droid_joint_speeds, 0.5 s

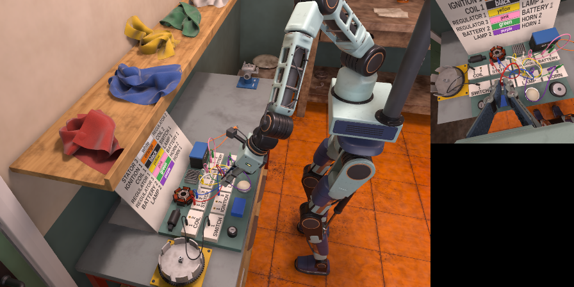R joints -43 43 23 103 -70 44 113, 411 428 957, 49 -1 -87, 3 -100 2, 8. Torso joints 435. Base. Camera 244 1104 1721, 21 -72 -66, -97 -25 -3

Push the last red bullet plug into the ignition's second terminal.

[-0.02, 0.27, -0.12, -0.14, -0.23, -0.12, 0.22, 1.00, -0.001, 0.000, 0.000, 0.000]
